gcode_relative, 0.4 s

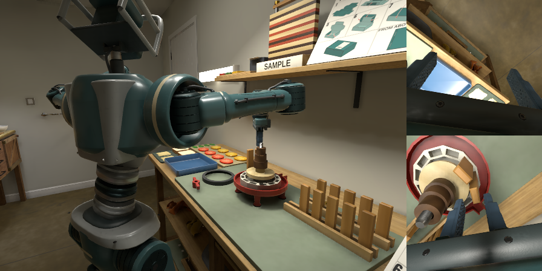R 550 -231 226, 1 -1 -100, 88 48 0, 30. L 302 359 353, 0 0 -100, 0 100 0, 110. Base. Camera -351 -561 461, 80 56 -20, 57 -82 -2

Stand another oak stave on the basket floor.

T1 G91 G1 X-23.1 Y-69.0 Z25.2 A0.3 B0.1 C-15.1 S30.0
